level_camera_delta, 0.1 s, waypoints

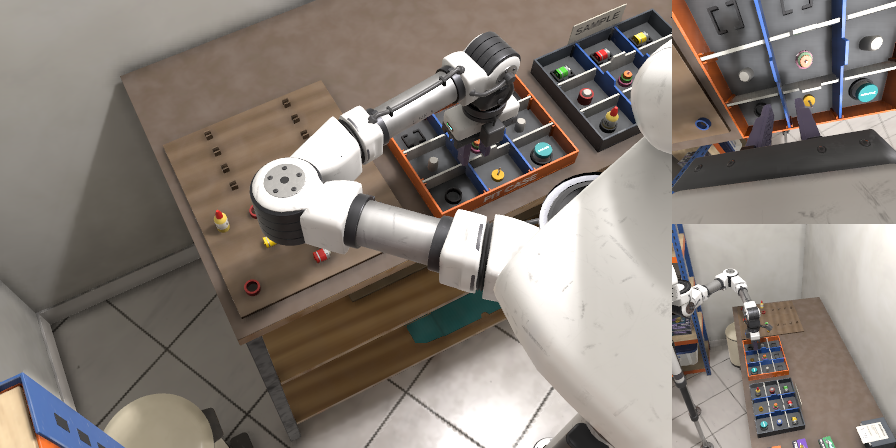R 181 1010 710, 1 100 0, 90 -1 44, 31. Base. Camera 1085, -5 87 50, 100 5 0

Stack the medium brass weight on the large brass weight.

R422498507500501501501 B500500500
